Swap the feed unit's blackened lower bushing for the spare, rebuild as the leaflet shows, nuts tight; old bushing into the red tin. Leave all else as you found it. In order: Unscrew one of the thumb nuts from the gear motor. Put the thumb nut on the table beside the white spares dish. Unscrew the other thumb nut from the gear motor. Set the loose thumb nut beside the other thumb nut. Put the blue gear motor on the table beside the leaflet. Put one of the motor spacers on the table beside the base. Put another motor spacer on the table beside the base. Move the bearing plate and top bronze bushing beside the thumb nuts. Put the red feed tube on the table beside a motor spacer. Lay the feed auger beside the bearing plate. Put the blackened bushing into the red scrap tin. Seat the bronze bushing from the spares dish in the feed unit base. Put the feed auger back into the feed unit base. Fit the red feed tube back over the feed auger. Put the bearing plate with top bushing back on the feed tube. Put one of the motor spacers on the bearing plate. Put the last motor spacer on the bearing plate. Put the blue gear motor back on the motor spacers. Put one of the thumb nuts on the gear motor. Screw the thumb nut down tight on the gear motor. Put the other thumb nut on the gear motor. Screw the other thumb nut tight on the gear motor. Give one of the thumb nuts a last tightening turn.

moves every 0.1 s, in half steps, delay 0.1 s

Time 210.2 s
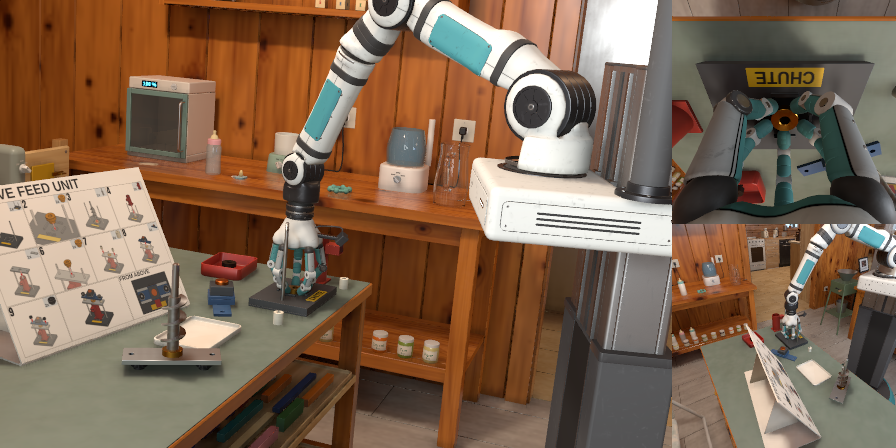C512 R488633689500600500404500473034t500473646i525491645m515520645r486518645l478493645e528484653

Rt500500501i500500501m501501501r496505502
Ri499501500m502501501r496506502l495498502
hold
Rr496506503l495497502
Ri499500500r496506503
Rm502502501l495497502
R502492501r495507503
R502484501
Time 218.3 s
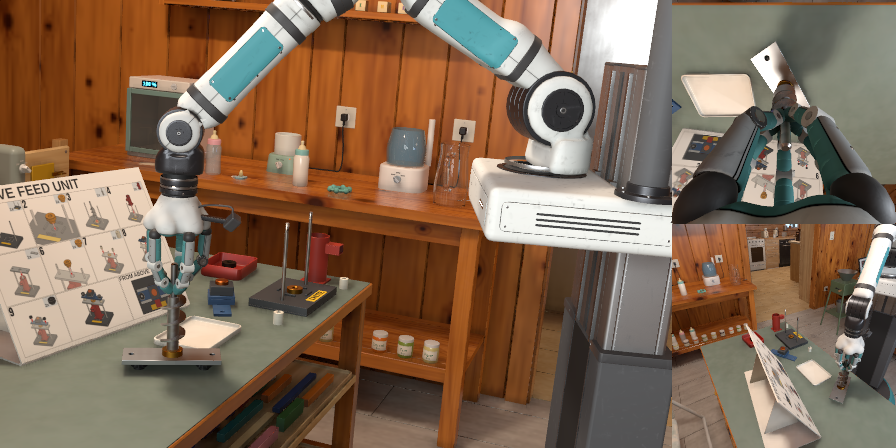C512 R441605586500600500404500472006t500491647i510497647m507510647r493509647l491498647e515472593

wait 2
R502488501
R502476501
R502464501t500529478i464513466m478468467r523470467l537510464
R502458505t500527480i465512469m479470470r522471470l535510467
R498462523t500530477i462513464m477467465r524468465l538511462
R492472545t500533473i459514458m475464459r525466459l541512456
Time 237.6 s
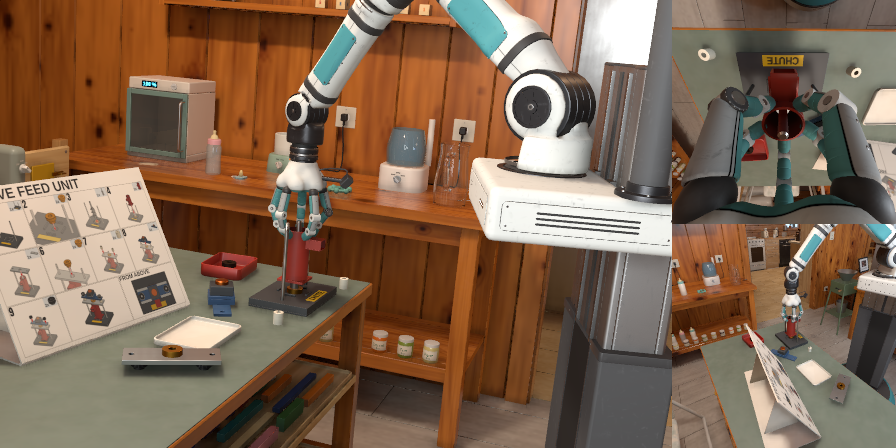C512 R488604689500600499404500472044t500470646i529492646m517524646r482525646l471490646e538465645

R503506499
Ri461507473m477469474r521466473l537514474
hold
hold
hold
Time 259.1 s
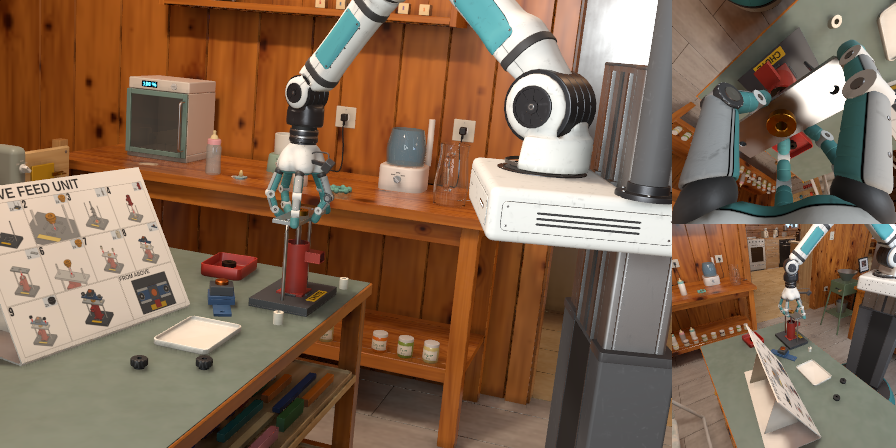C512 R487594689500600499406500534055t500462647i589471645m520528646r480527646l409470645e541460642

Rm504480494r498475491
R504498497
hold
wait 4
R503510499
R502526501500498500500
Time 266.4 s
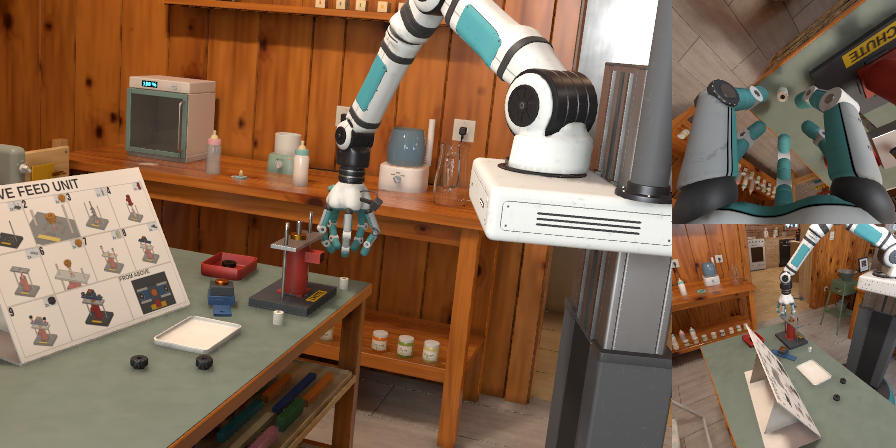C512 R515621719500600499406501533049t500460647i529491647m517523647r483523647l472491647e548478665

R504544497t500511499i494502499m497496499r503496499l506502499
R502530496t500511499i496501499
R502520496t500502499i495501498m497496498r503496498l505501498
R501514498t500508497i484505493m490487493r510487493l515505493
R501508498t500501500i499500500m500500501r500500501l500500501
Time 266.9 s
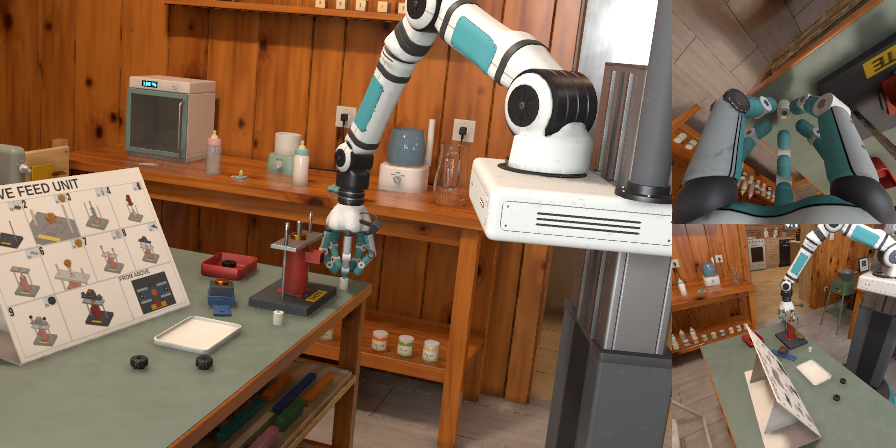C512 R515630719500600500406500533030t500472645i520493645m512516645r488516645l481494645e546484668

Rt500502502m502503502r498503502l497499502
Rt500500502
R503498499t500500501i501500500m501501500r500501500l499500500
Rt500503500i501500501m501501500r499501500l499500500
hold
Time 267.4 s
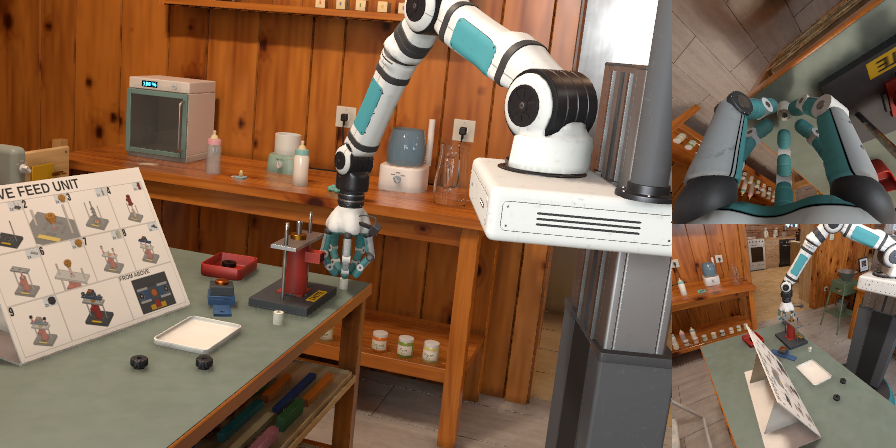C512 R515631719500600500406500534030t500475647i521493646m513518646r487518646l479493646e546485668

Rt500502500
hold
hold
R502506496500502500500
R500516496
R499518497
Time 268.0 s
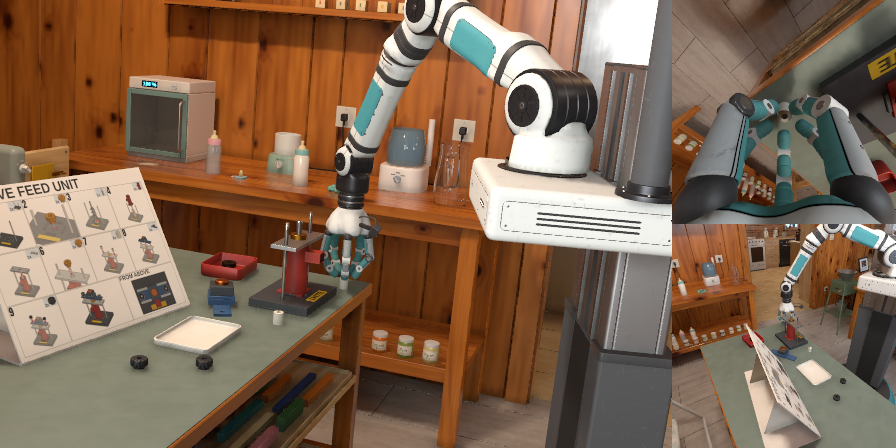C512 R515632719500600499406500534031t500477647i522493647m514519646r486519646l478493646e546486669

R501514498
R504512497
R503508499
hold
R501498498
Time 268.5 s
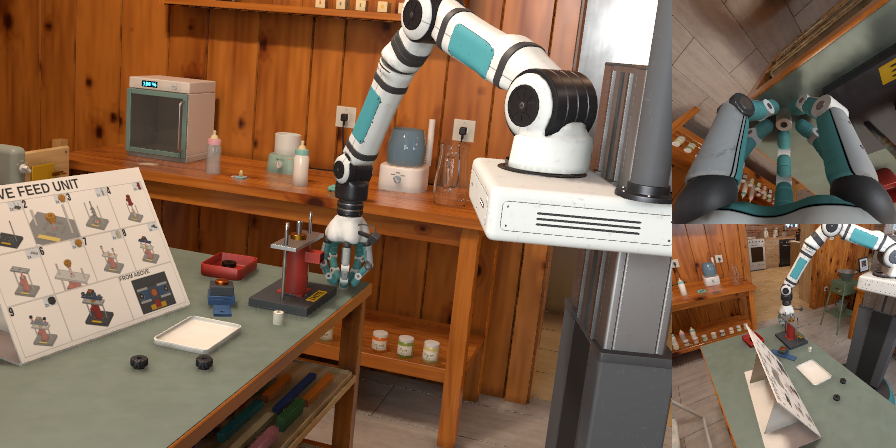C512 R515636719500600500406500534031t500477647i522493647m514519646r486519646l478493646e545489670

Rt500502500i498501500m499499500r501499500l501500500
Rt500505500i495502500m497497500r503497500l504501500
Rt500505500i495502500
Rt500505500i494502500m497496500r503496500l504501500
Rt500505500i494502500m498496500r502496500l504501500
Rt500505500i494502499m498496500r502496500l504501500
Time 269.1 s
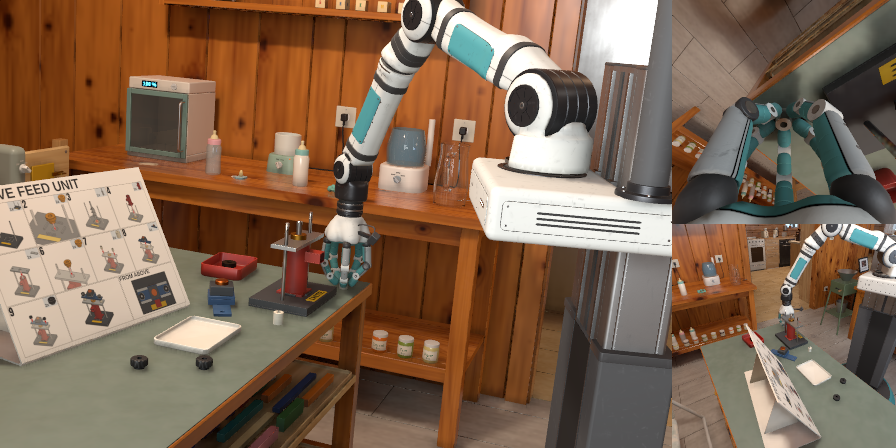C512 R515636719500600500406500534019t500484647i515495647m510514647r489515647l483494647e545489670

Rt500505500i494502499m497496500r503496500l504502500
Rt500500499i498500499m500499500r500500499l505502500
Rt500505497i493502496m497495497r504495497l505502497
Rt500511493i485505490m492488491r509488491l513504491
Rt500515491i479507486m488483487r512483487l518506487
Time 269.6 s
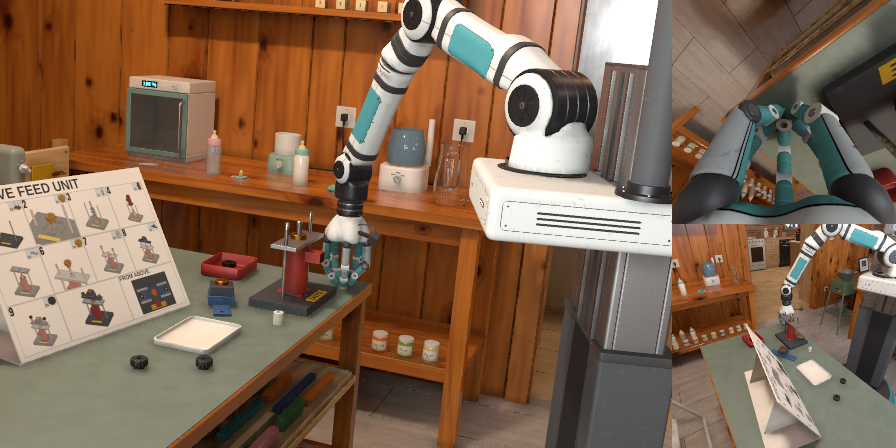C512 R515636719500600500406500534016t500485646i513496647m509513647r490514647l485495647e545489670

Rt500514492i480506487r511483488
Ri481506488m489485489
Rl518505489
hold
hold
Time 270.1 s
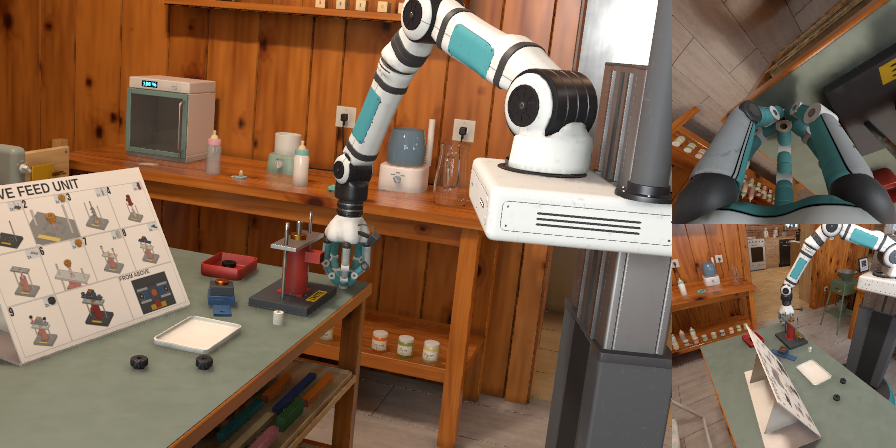C512 R515636719500600500406500534014t500486646i512496646m509513646r491513646l486495646e545489670

R501488498
R501476498
R502460496
R502446496
R495424496i482507488r510483489
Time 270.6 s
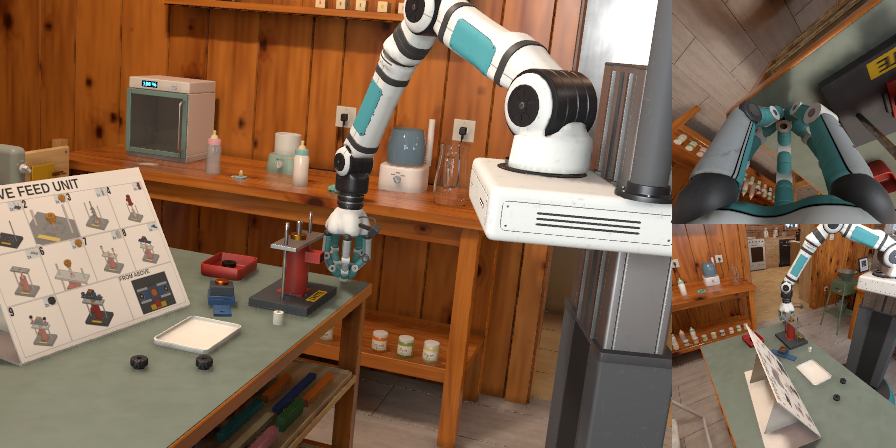C512 R515626718500600500406500534014t500486646i512496646m509513646r491513646l486495646e546483667

R491408491
R485396486i481508488m489484488r510483488l519506488
R476394480t500515491i479508486m488482486r512481486l521507486
R466396473
R457404469
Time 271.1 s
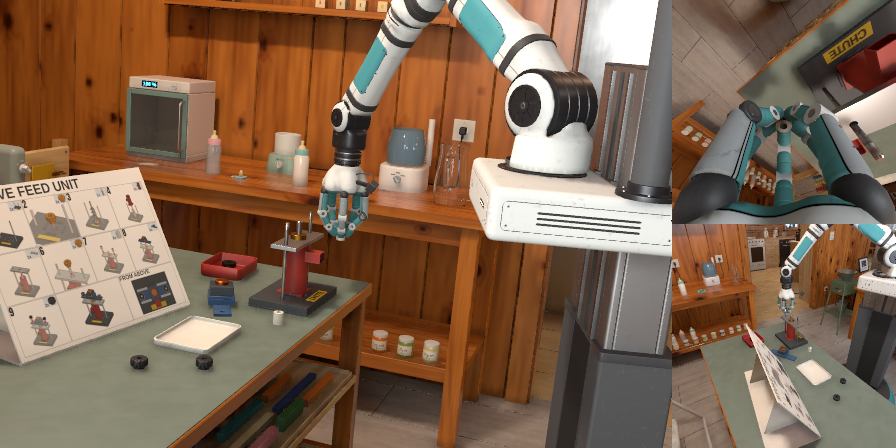C512 R509602715500600500406500534014t500486646i512496646m508513646r490513646l486495646e549466656

R453418464m489482487
R451434463
R456454466
R463472471
R473488478
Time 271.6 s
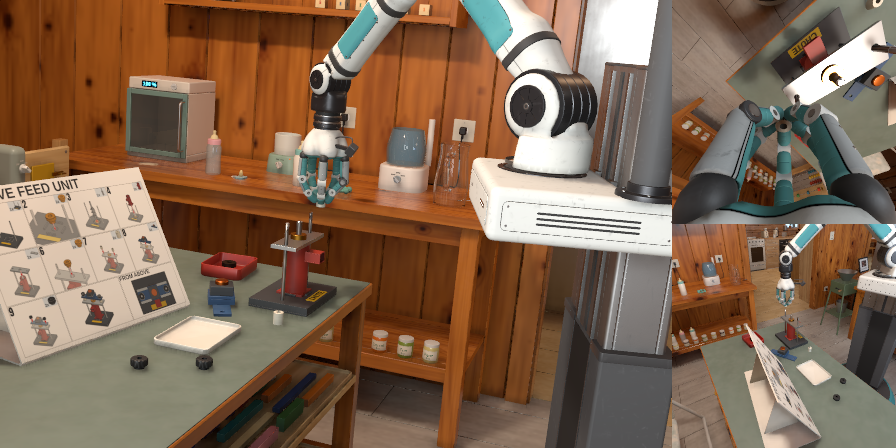C512 R497586706500600500406500534014t500486646i512496646m509512646r490513646l486495646e548459647

R482496487
R490502493
R497506496
hold
hold
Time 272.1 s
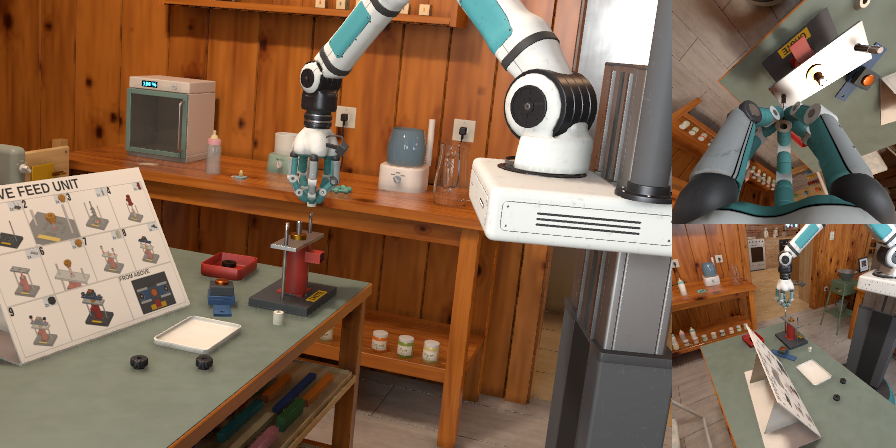C512 R494587704500600500406500534014t500486646i512496646m509512646r490513646l486495646e546459646

R502498496
hold
R501498498
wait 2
R503504499
R503508499502500501500
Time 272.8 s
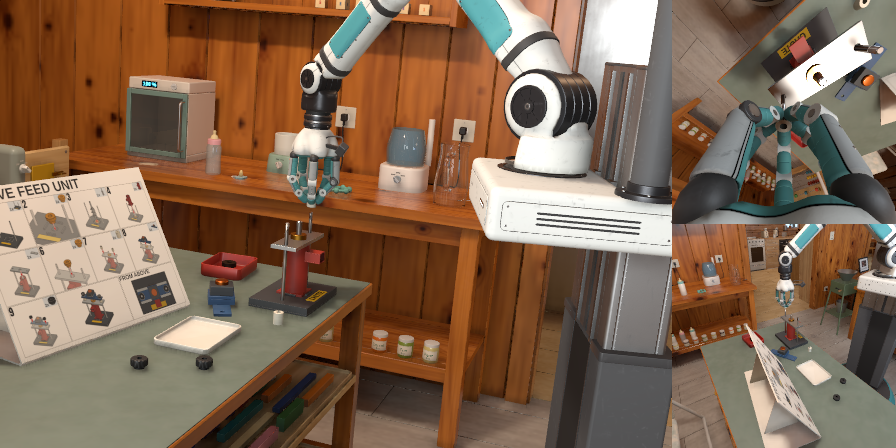C512 R493587704500600500406500534014t500486646i512496646m509512646r490513646l486495646e546459646

R503510499
R503508499
R503506499
R503506499
R501506498
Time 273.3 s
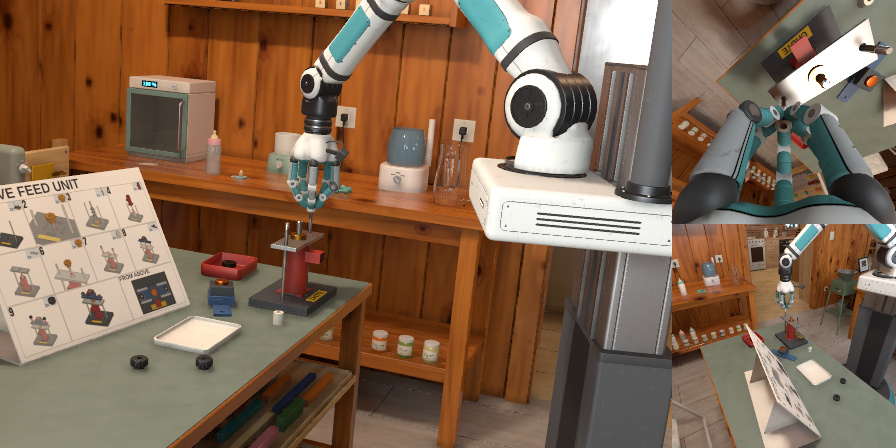C512 R494590704500600500406500534014t500486646i512496646m509512646r490513646l486495646e545460647

R501506498
Rr511480486
hold
hold
hold
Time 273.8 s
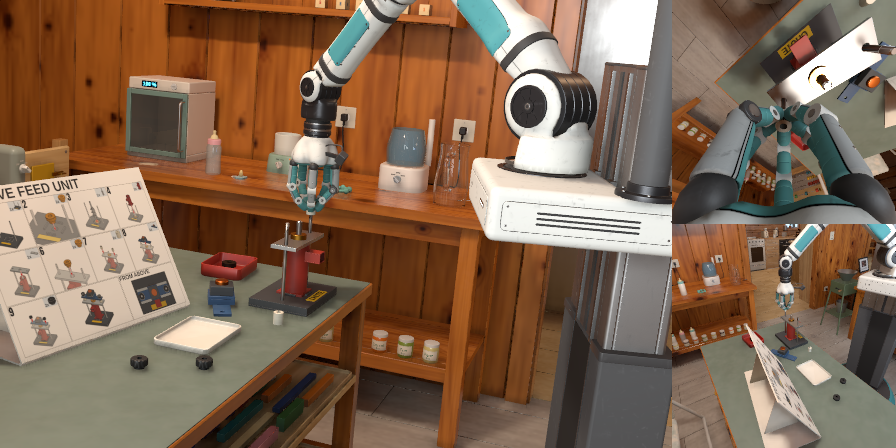C512 R494591704500600500406500534014t500486646i512496646m509512646r490513646l486495646e545461647

hold
R503510499
R503524499
R503534499
R501534498
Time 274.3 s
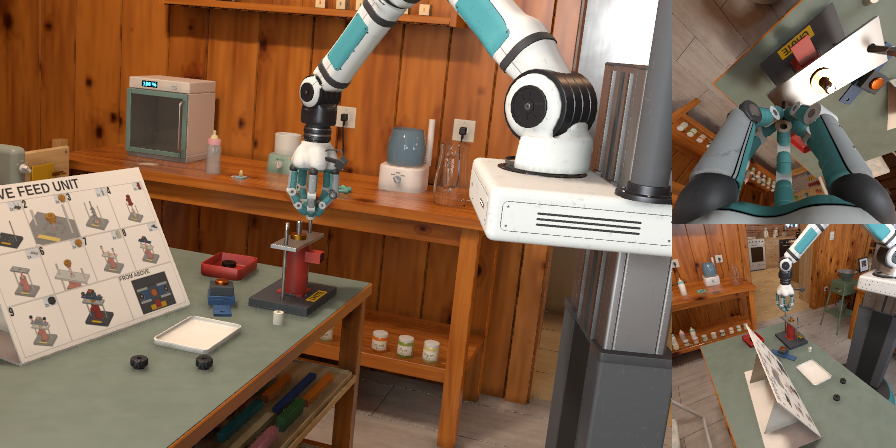C512 R494596704500600500406500534014t500486646i512496646m509512646r490513646l486495646e544463649

R501526498t500515492l521508485
R503518499
R503510499
R503508499t500511494i484506490m491486491r509485490l517506490
Rt500504498i494502497m497495497r503495497l506502497
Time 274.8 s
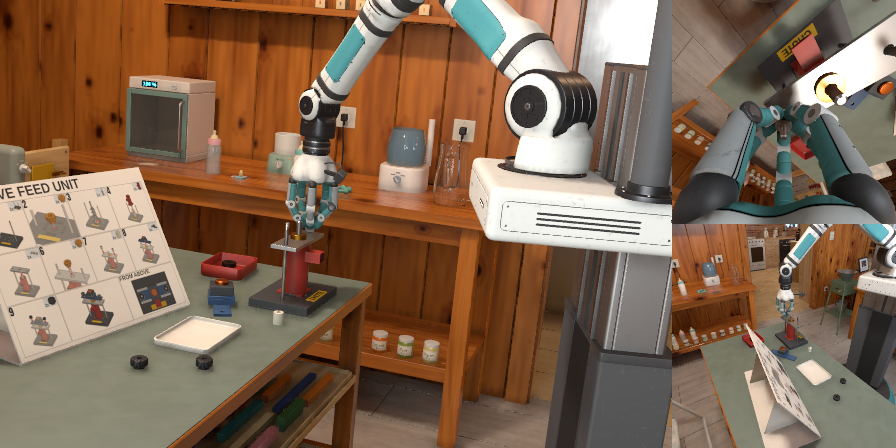C512 R494601704500600500406500534014t500486646i512496646m509512646r490513646l486495646e542466651

Rt500499500i501500500m501500500r499500500l500499500
Rl499500500
Rt500499499m500500499r500500499
Ri500500499m500500499r500500499l499500499
Rt500497499i502499499m501502499r498502499l497499499
Rt500494500i507498499m503505500r496505500l494498499
Ri508497500m504505501l495498501
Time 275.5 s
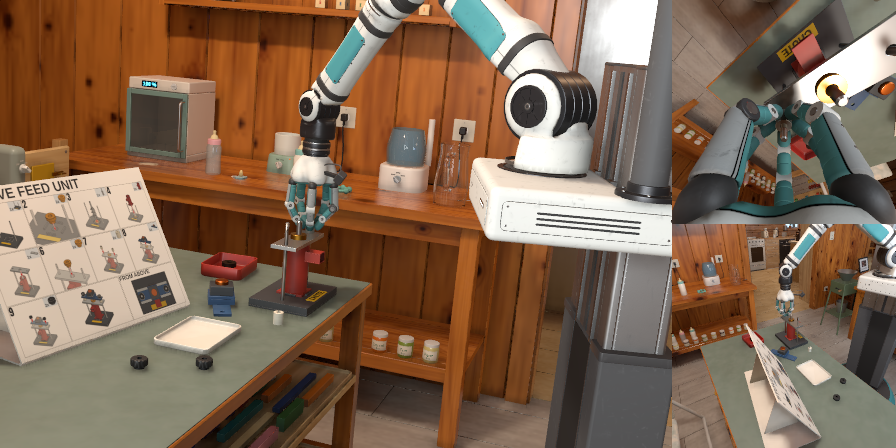C512 R494601704500600500406500534020t500483646i515495646m510515645r489515646l483494646e542466651

Ri506498501m503503501r498503501l497499501
Ri502499501m501500501r500500501
hold
Rr501499500
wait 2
R501488498
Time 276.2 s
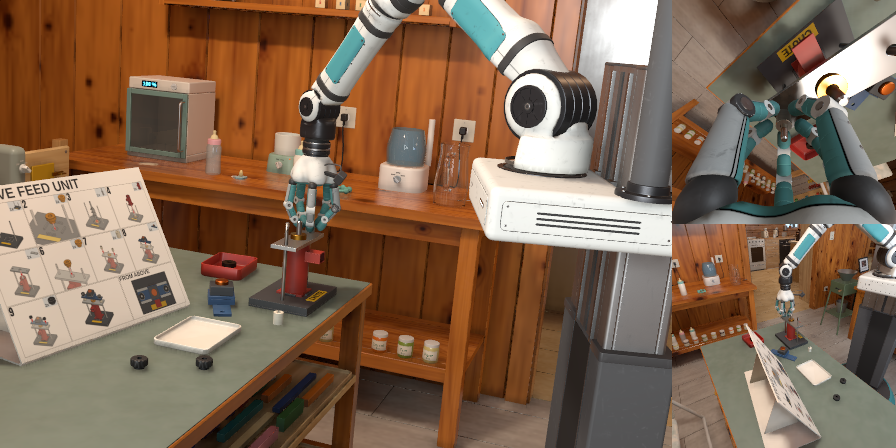C512 R494601704500600500406500534029t500478646i521493647m513518647r486518647l479493646e542466651

R502478496
R502464496
R502456496t500499500i501500500m501501500r500501500l499500500
R499454493
R498458481
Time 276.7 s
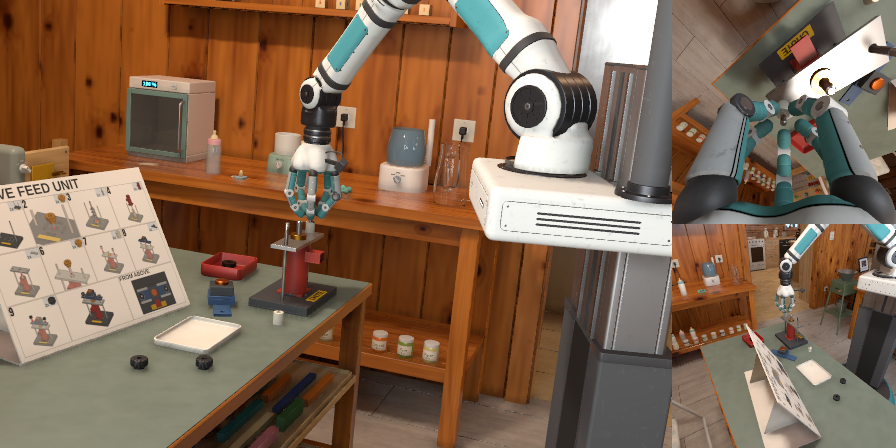C512 R493591703500600501406500534030t500477646i522493647m514518647r487519647l478493646e545461647

R495458460
R489454439
R484456417
R480462402
R479478395
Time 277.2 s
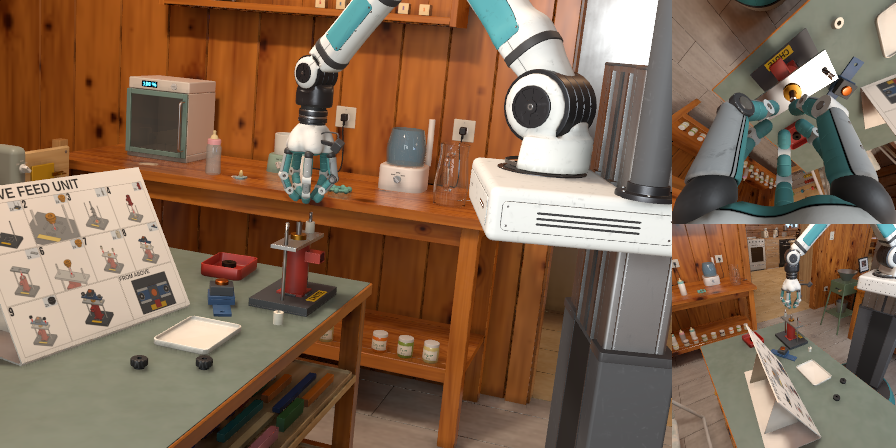C512 R490582686500600501406500534031t500477646i522493647m514519647r486519647l478493646e548452635

R480496393
R480522398
R480546406
R483570423
R487584439
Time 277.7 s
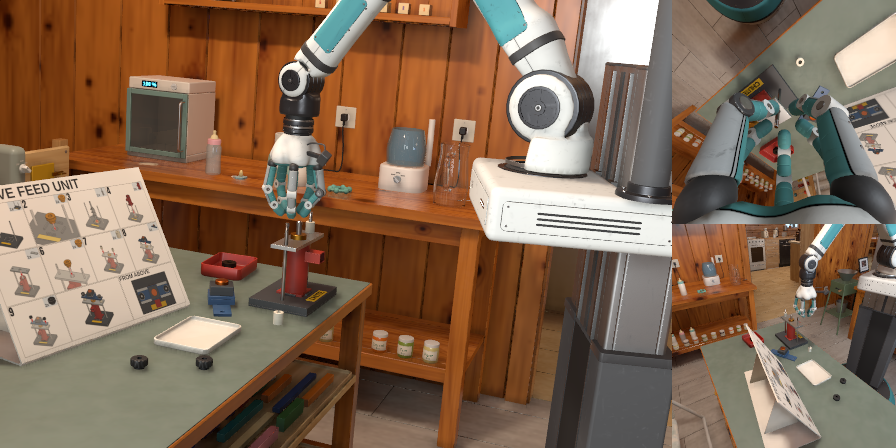C512 R484590660500600501406500534031t500477646i522493647m514519647r487519647l478493646e542451626

R494596453
R497602465
R498602477
R498596486
R500580491
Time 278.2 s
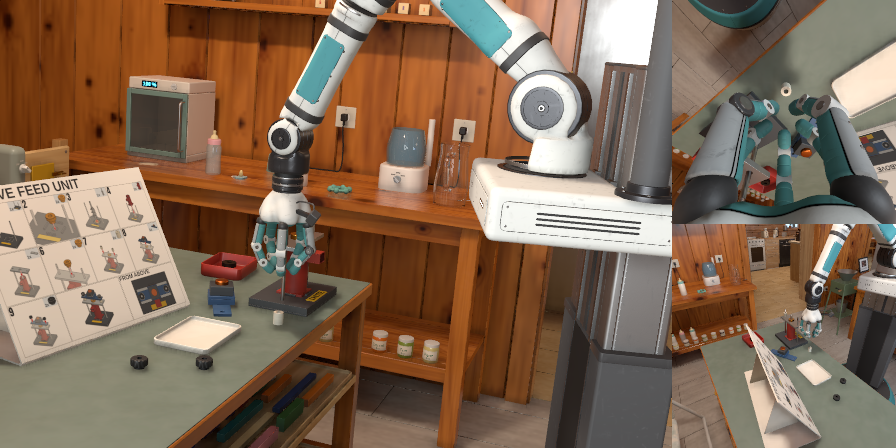C512 R482617651501600500406500534031t500477646i522493647m514519647r486519647l478493646e527466630

R502562496
R503544499
R503530499
R501520498
R500514500
